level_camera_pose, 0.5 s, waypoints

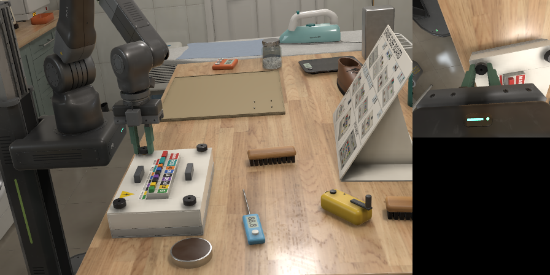R -205 523 1232, 0 100 0, 98 0 -20, 24. Base. Camera 1460, -4 38 92, 100 10 0
R449631558500600500598500480024 B500500500

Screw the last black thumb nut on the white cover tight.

R449631558500600500531500405019
